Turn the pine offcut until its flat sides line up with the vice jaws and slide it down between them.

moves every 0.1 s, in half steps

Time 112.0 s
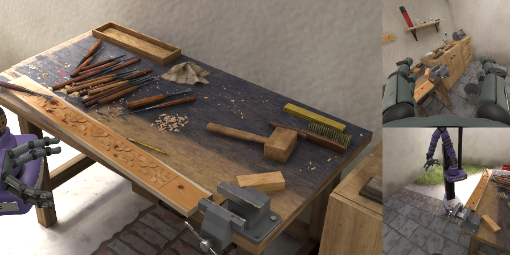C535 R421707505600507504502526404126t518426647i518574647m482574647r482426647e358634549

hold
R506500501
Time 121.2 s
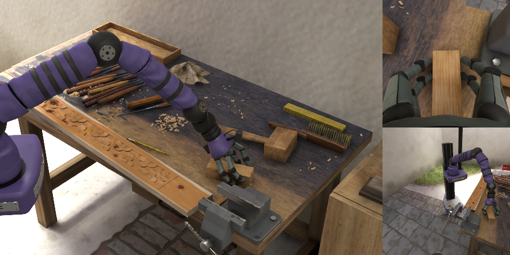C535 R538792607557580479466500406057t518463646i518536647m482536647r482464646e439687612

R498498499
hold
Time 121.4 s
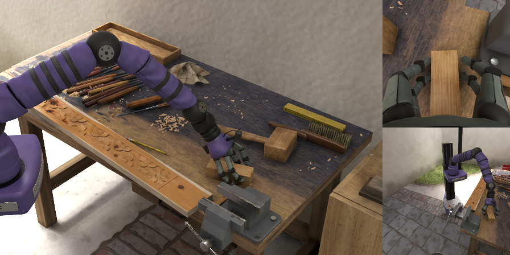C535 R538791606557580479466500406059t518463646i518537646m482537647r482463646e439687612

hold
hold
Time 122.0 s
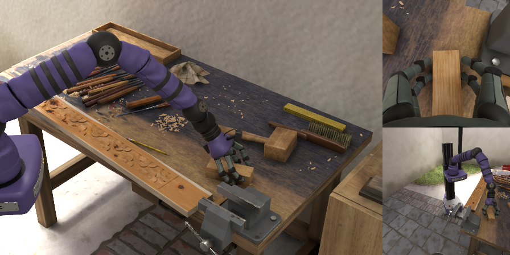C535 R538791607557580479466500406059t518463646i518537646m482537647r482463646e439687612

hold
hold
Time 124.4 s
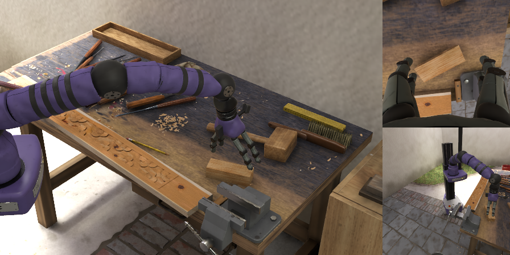C535 R533774609518598504572489432126t518426647i518574647m482574647r482426647e447689574

R491506506495466514500
R492506508495466514500
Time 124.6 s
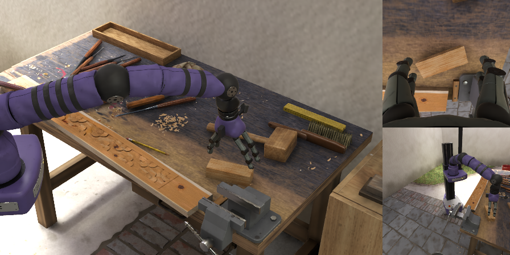C535 R532775609513599504581492442126t518426647i518574647m482574647r482426647e449692575

R494508508493468514500
R496510507493470512500
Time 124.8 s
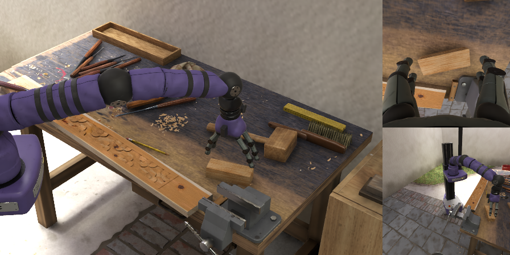C535 R531776610507600503588495453126t518426647i518574647m482574647r482426647e450697578

R499512502494476510500
R498510500496480509500
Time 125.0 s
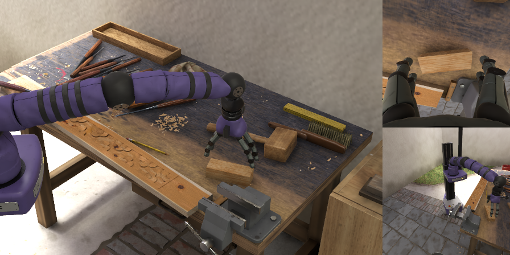C535 R530778610503600501592498461126t518426647i518574647m482574647r482426647e451701580

R498510500498486507500
R498510500497490505500
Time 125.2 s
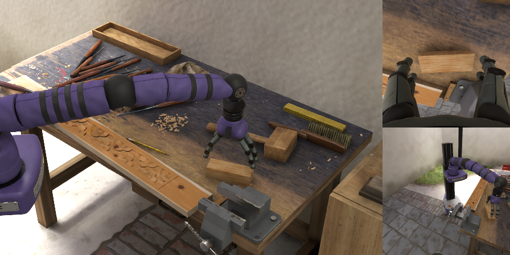C535 R530779611501600501594500466126t518426647i518574647m482574647r482426647e452704582

R500506498
R498506500
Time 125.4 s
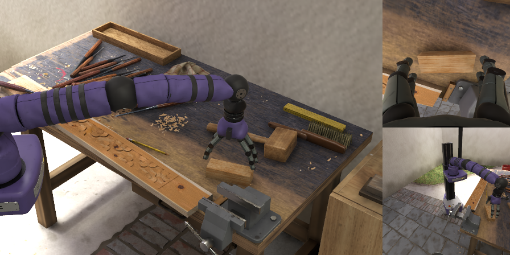C535 R530780611500600500594500467126t518426647i518574647m482574647r482426647e452706584

hold
R501500498500500500500
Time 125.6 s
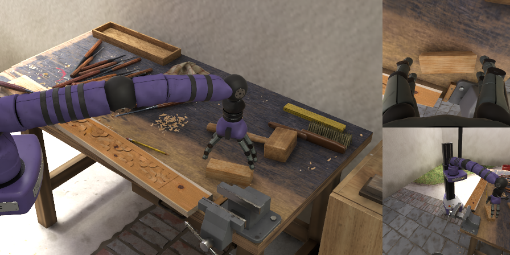C535 R530780611500600500595500467126t518426647i518574647m482574647r482426647e452706584

R503500495
R501498496
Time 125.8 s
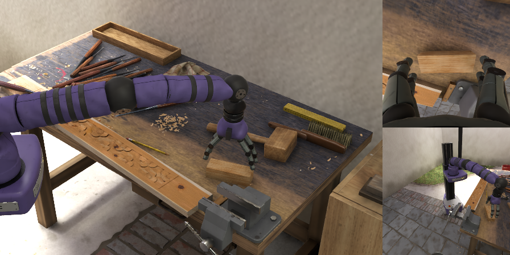C535 R530780611500600500595500467126t518426647i518574647m482574647r482426647e452707584

hold
Rt500496498i500504498m500504498r500496498
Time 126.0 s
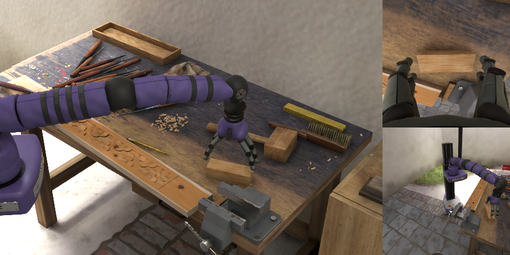C535 R530780610500600500594500467126t518426647i518574647m482574647r482426647e452707584

Rt500486491i500514492m500514492r500486492
Rt500478485i500523486m500523486r500477486
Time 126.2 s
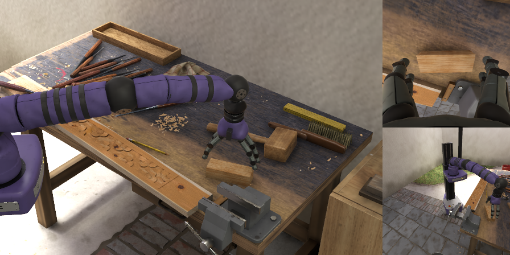C535 R531780610500600500594500467126t518417641i518582643m482582643r482418643e452707584

Rt500479483i500523484m500523484r500477484
R496498501i500516488m500516488r500484488
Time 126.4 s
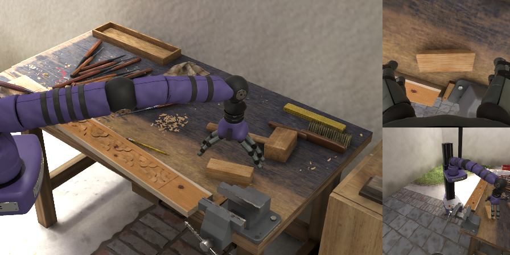C535 R530780610500600500594500467126t518405633i518594635m482594635r482405635e452707583

R499500504t500494494
R499500504
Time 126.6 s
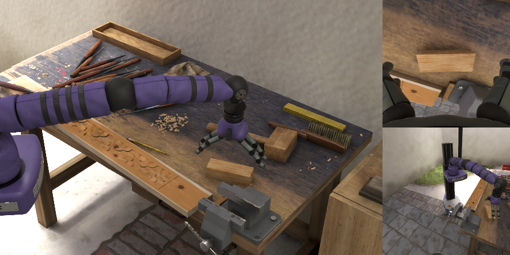C535 R530780610500600500594500467126t518400627i518602629m482602629r482398629e452707583

R499500504
Rt500503503i500497502m500497502r500503502
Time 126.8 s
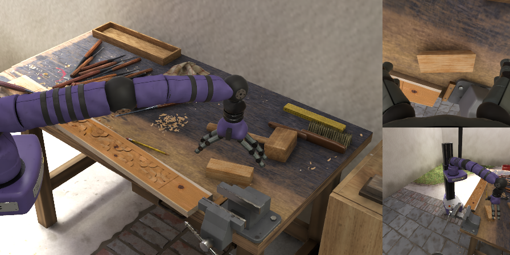C535 R530780611500600500595500467126t518400627i518602629m482602629r482398629e452707584

Rt500505505i500494504m500494504r500506504
R498498499500498500500
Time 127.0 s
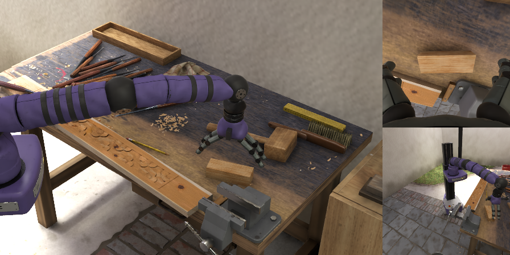C535 R530780611500600500595500467126t518402630i518599631m482599631r482401631e452707584

Rt500502501
Rt500505503i500492505m500492505r500508505
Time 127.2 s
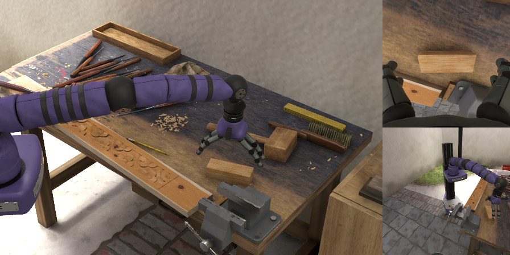C535 R530780611500600500595500468126t518405632i518596633m482596633r482404632e452706584

R500500498t500501501i500498501m500498501r500502501
R499500496
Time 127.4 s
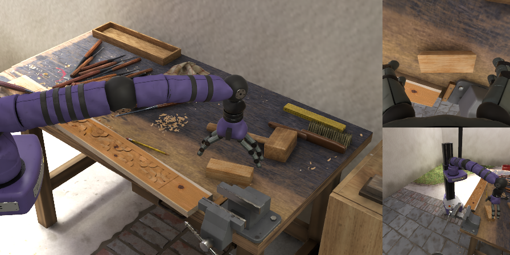C535 R530780610500600500595500468126t518406633i518593635m482593634r482407634e452706583

hold
hold
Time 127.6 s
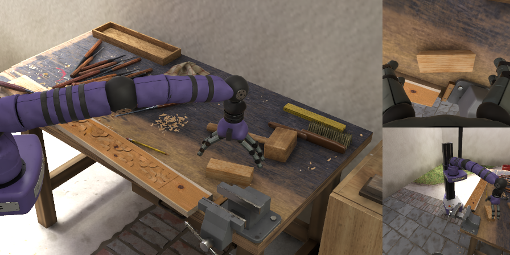C535 R530780610500600500595500468126t518405633i518594634m482594634r482406634e452706583

hold
R500498500
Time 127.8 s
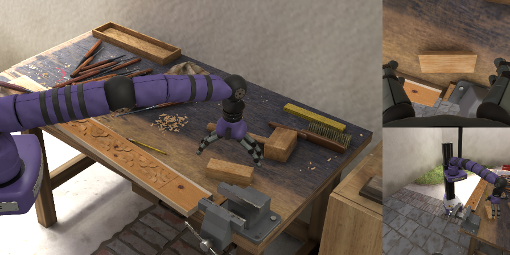C535 R530780611500600500595500469126t518405633i518594634m482594634r482406633e452706583

R501500498
R499500496
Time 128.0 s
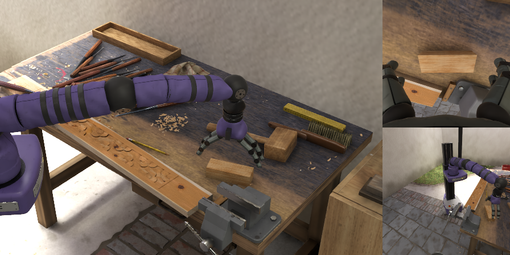C535 R530780611500600500595500468126t518405633i518594634m482594634r482406633e452706583

R499498496500502500500
R499500496
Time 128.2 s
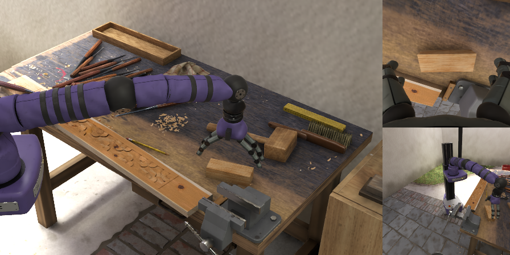C535 R530780610500600500595500467126t518405633i518594634m482594633r482406633e452706583

R498500499
hold
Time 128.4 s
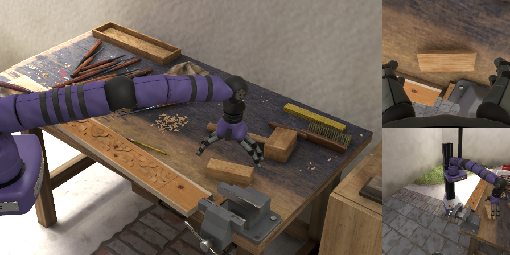C535 R530780610500600500595500467126t518405633i518594634m482594633r482406633e452705583

hold
hold
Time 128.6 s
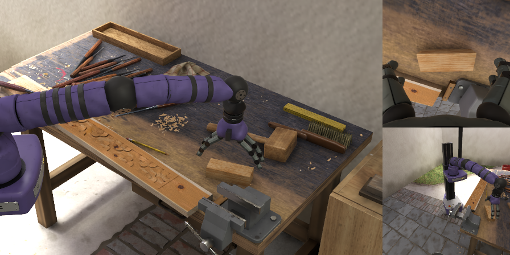C535 R530780609500600500594500467126t518405633i518594634m482594633r482406633e452705582

R498498500
R499500504
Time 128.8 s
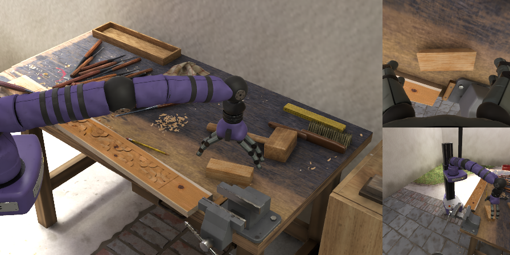C535 R530780609500600500594500467126t518405633i518594634m482594633r482406633e452705582

R499502506t500504503i500497502m500497502r500503502
R499508502t500504502
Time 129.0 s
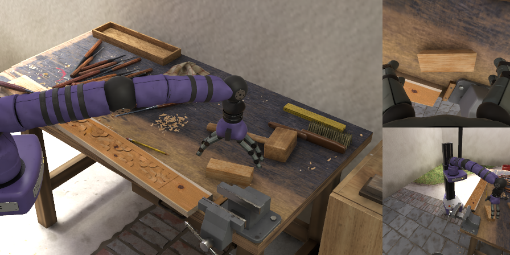C535 R530780610500600500595500467126t518406633i518594634m482594634r482406634e452706583

R500518498t500506504i500492505m500492505r500508505
R499530496500502500500t500500501i500500499m500500499r500500499
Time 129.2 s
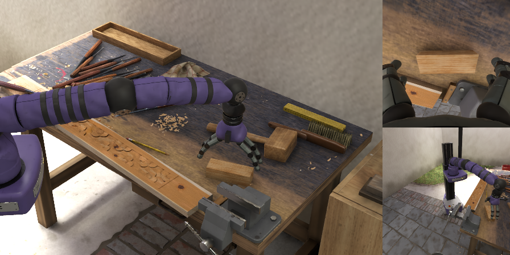C535 R530783610500600500595500467126t518410636i518589637m482589637r482410637e452706582

R500538498t500504502i500495502m500495502r500505502
R500532498t500501501i500498502m500498502r500502502
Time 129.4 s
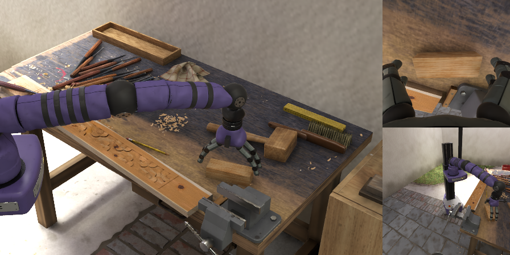C535 R530787610500600500594500467126t518412637i518588637m482589636r482411636e453708582

R500524498t500507505i500492506m500492506r500508506
R501512498t500510507i500491507m500491507r500509507
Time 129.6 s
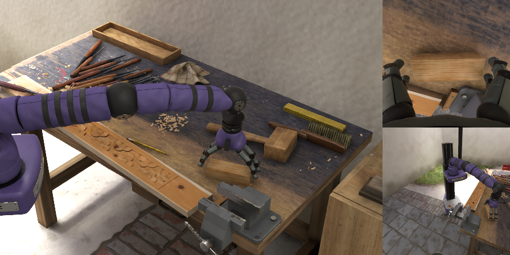C535 R529789610500600500594500467126t518415640i518585640m482585640r482415640e453710582

R501506498t500511507i500489507m500489507r500511507
Rt500502501i500496502m500496502r500504502
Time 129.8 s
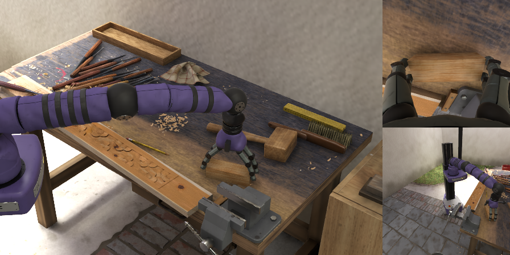C535 R530790609500600500594500467126t518422644i518579644m482579644r482421644e453711582

Rt500498499i500498501m500498501r500502501
R497498503i500497501m500498501r500503501
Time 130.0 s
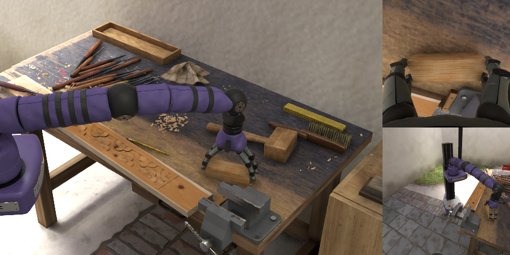C535 R530790610500600500594500467126t518419643i518579644m482579644r482421643e453711582

R497498503t500503501i500491504m500491504r500509504
R502500500t500508502i500485505m500485505r500514505
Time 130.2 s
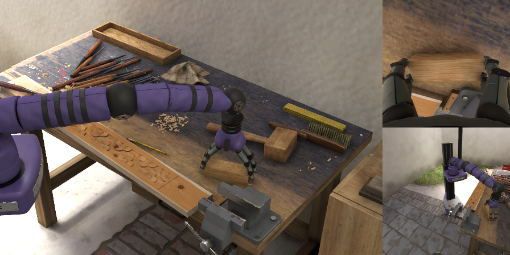C535 R529790610500600500594500467126t518420643i518577644m482578644r482422644e453710582

R503500495t500508503i500485505m500485505r500516506
hold
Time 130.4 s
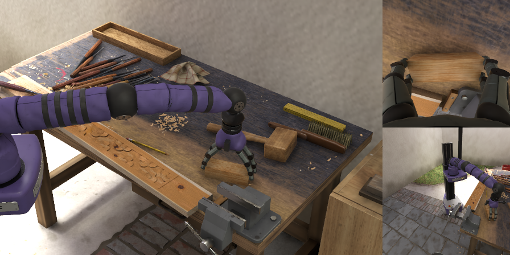C535 R530790610500600500594500467126t518421643i518575645m482575645r482421644e453711582

Ri500488504m500488504
R500500498
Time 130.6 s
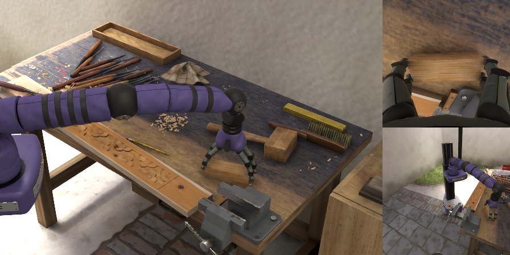C535 R530790609500600500594500467126t518421643i518575645m482575645r482421644e453711582

hold
hold
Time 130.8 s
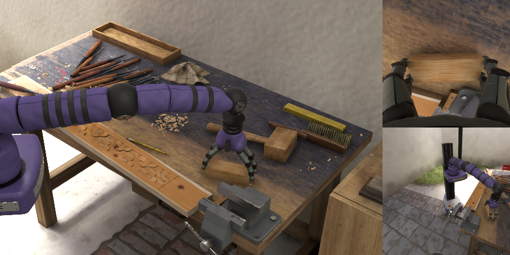C535 R530790609500600500594500467126t518421643i518575645m482575645r482421644e453711582

hold
R498492500
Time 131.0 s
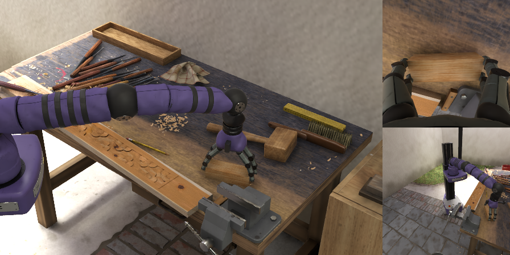C535 R530790609500600500594500466126t518421643i518575645m482575645r482422644e453711582

R499482502
R499464504
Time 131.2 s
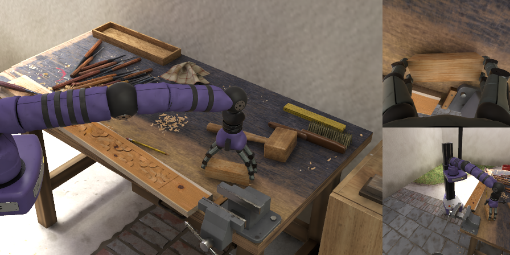C535 R530787609500600500594500467126t518421643i518575645m482575645r482422644e453710582

R498446500
R498428490500504500500
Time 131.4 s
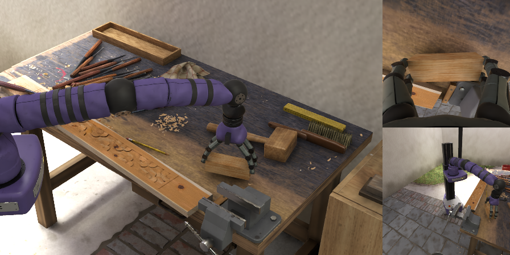C535 R530781609500600500594500466126t518421643i518575645m482575645r482422644e452706581

R499416480500508500500e488450493
R498412466500510500500
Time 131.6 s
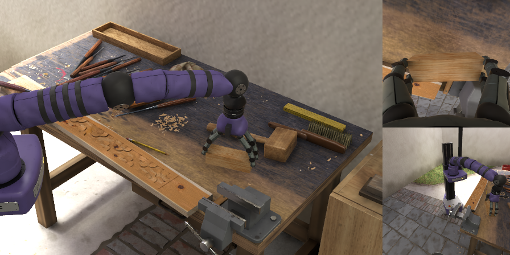C535 R530774607500600500593500464126t518421643i518575645m482575645r482422644e451701580

R497414451500514500500
R494420440500516500500
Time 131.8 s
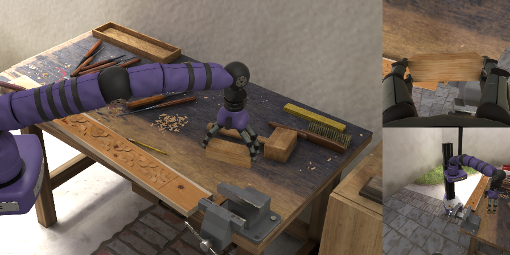C535 R530764602500600500591500459126t518421643i518575645m482575645r482422644e450696578

R494426432500514500500e489468455
R497440420500514502500e490478457
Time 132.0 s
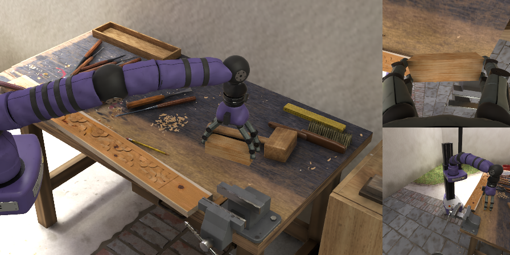C535 R529755593500600500589500454126t518421643i518575645m482575645r482422644e448691573

R499450410500516500500e492478457
R498460406500516500500
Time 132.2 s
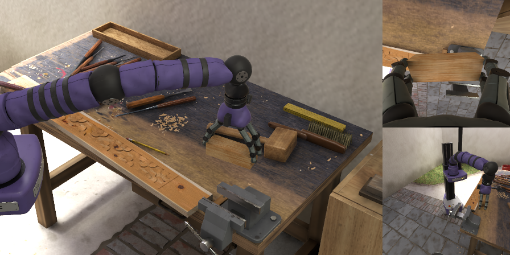C535 R528749583500600500585500448126t518421643i518575645m482575645r482422644e447689568

R495472402500516500500
R495486402500516500500
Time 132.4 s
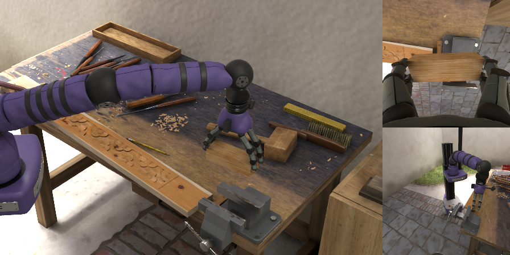C535 R528747572500600500582500443126t518421643i518575645m482575645r482422644e446687562

R496492404498514500500
R496500406498512500500
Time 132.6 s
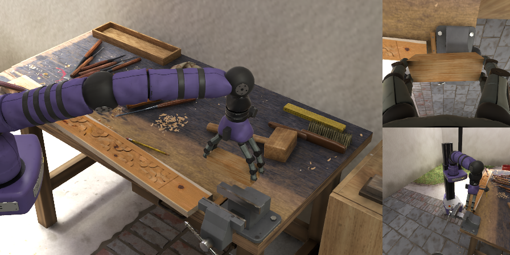C535 R528747561500600500579500438126t518421643i518575645m482575645r482422644e445688557

R495508413500510500500
R496520431500506500500
